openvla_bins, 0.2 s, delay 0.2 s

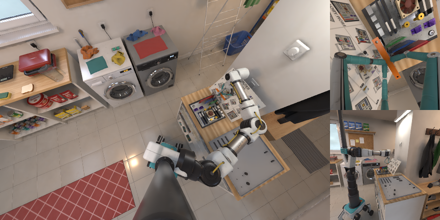R 522 -138 1036, -2 38 93, -82 -54 20, 8, tips 0 -4 166, 18 11 167, -5 2 166. Base. Camera 1063, -1 -36 -93

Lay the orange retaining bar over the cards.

128 128 129 128 128 128 0 128 128 128 128 128 128 128 128 128 128 128 128
